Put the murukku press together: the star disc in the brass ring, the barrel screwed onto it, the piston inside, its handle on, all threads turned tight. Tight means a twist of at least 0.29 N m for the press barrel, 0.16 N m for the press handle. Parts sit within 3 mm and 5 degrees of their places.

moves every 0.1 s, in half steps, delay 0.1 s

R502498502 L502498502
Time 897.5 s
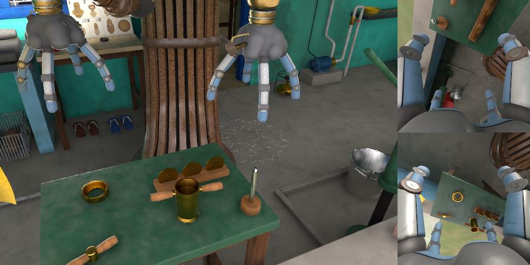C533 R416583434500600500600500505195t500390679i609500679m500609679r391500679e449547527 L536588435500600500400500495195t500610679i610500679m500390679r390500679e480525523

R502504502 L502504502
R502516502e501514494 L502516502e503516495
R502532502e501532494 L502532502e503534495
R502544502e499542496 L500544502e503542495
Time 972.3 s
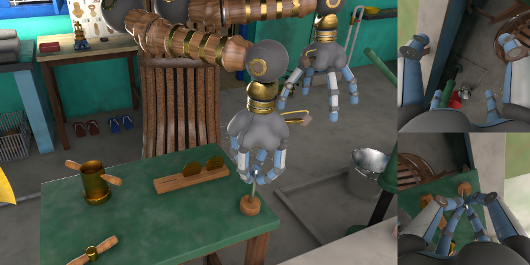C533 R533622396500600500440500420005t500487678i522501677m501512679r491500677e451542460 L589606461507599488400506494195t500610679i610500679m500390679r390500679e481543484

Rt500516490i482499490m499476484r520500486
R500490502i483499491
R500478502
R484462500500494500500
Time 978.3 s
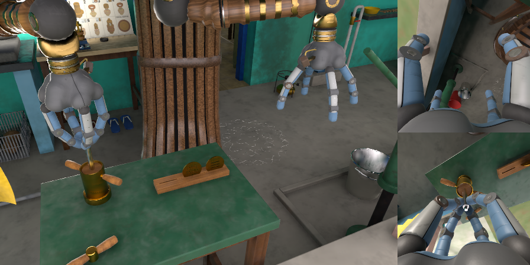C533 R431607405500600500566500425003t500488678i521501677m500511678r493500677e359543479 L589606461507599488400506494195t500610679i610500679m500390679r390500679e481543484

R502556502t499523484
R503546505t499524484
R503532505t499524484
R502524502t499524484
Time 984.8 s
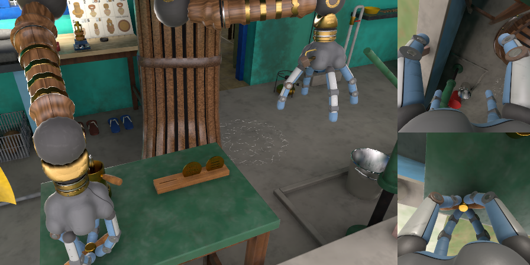C533 R443643359500600500600500497019t500480677i518495676m497519677r481505676e407532449 L589606461507599488400506494195t500610679i610500679m500390679r390500679e481543484

R508440545500486500500e428494510
R513442560500480500500i477511485m506473483r525487484
R517444571502476500500
R519446578502474500500i477513485m507473483r525486484
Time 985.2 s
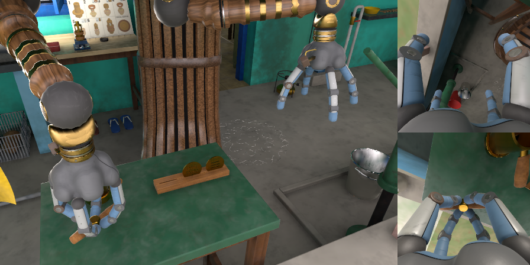C533 R445631369500600499600500509019t500480677i519495676m497519677r481505676e390532452 L589606461507599488400506494195t500610679i610500679m500390679r390500679e481543484

R520448582502474498500r525485483
R518446582502474498500e453494518
R512446583504474501500t499521487i477514485m508473482r525483483e453488516
R497448579504474501500e451486518
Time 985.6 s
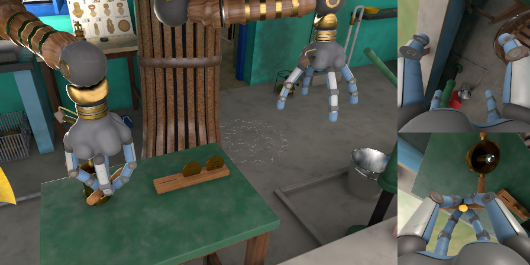C533 R449619387500600498596500529019t500480677i519495676m497519677r481504676e375532459 L589606461507599488400506494195t500610679i610500679m500390679r390500679e481543484

R479450573504474501500t499521487i477516485m509473482r525482483
R464456560502476500500
R457468546502480500500t499520487i477517484r525480482
R458476532504484501500
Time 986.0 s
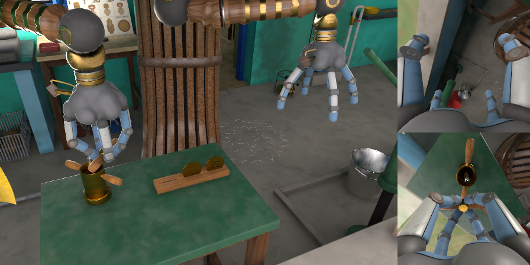C533 R443609401500600498589501546019t500480677i519496676m497519677r481504676e362529465 L589606461507599488400506494195t500610679i610500679m500390679r390500679e481543484

R467482521504488501500
R483490511t499521487i477518484m511473482
R497496503
Rt499521487i477519484
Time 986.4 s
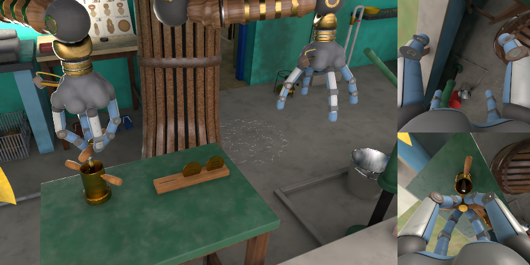C533 R437606405500600500585500552020t500479677i519496676m497519677r481504676e355527469 L588606461507599488400506494195t500610679i610500679m500390679r390500679e481543484

hold
Rt499521487i477520484m512473482
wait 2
Rt499521487m513472482r525480483
Rt499521487i476519484m514472482
R504498501t499521487
